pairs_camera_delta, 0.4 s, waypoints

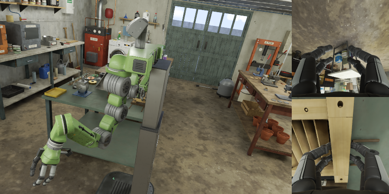R -9 21 1899, -14 91 39, -20 36 -91, 37, tips 19 -25 146, 18 28 146, -18 27 146, -18 -25 146. L -436 330 798, -46 88 9, 61 38 -70, 40, tips 19 28 146, 18 -28 146, -18 -28 146, -18 28 146. Base. Camera 833, 14 -91 -39

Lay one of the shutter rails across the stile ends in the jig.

R: position x=-1 y=+7 z=+4 rotation rx=-0.2 ry=-0.3 rz=-0.5 grip=-15 thumb thumb_x=+0 thumb_y=+37 thumb_z=-20 index index_x=+0 index_y=-53 index_z=-33 middle middle_x=+0 middle_y=-53 middle_z=-33 ring ring_x=+0 ring_y=+50 ring_z=-32 | L: position x=+0 y=+0 z=+0 grip=-1 index index_x=+0 index_y=+1 index_z=+1 middle middle_x=+0 middle_y=+1 middle_z=+1 ring ring_x=+0 ring_y=+0 ring_z=+0 | base forward=+0 left=+0 turn_left=+0.0
